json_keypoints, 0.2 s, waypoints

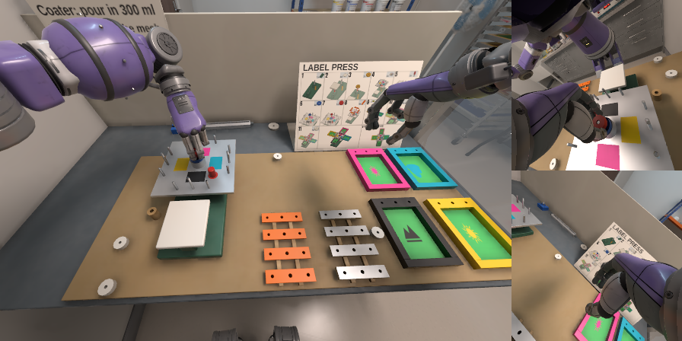R 479 -302 228, 0 0 -100, 97 25 0, 39, tips 15 20 124, 24 74 125, 6 73 125, -10 40 66. L 517 145 152, 0 0 -100, 88 47 0, 24, tips 16 -27 125, 24 -66 126, 7 -67 126, -10 -40 66. Base. Head -2 50. Camera 176 -3 463, 65 -3 -76, -4 -100 0
{"right": {"points": [479.9, -301.5, 347.9, 450.7, -309.2, 228.0, 507.9, -294.2, 227.7], "thumb": [15.1, 19.6, 124.4], "index": [23.5, 73.9, 125.1], "middle": [6.0, 73.4, 125.3], "ring": [-10.0, 40.1, 66.1]}, "left": {"points": [516.7, 145.2, 272.4, 536.7, 155.9, 152.5, 497.5, 134.8, 152.3], "thumb": [15.9, -27.1, 125.2], "index": [24.1, -66.3, 126.1], "middle": [6.7, -66.8, 125.9], "ring": [-10.4, -40.0, 66.1]}, "base": [0.0, 0.0, 0.000], "head": [-0.044, 0.868]}

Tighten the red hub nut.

{"right": {"points": [480.4, -301.3, 347.6, 451.3, -309.0, 227.8, 508.4, -294.0, 227.5], "thumb": [15.2, 19.4, 124.4], "index": [23.8, 73.2, 125.3], "middle": [6.0, 73.6, 125.4], "ring": [-10.0, 40.4, 66.5]}, "left": {"points": [517.6, 144.2, 272.4, 530.5, 149.5, 152.4, 505.6, 139.1, 152.3], "thumb": [17.9, -49.1, 117.2], "index": [22.2, -53.3, 122.1], "middle": [5.7, -56.8, 121.9], "ring": [-10.4, -40.0, 63.1]}, "base": [-0.1, -0.2, 0.000], "head": [-0.045, 0.868]}
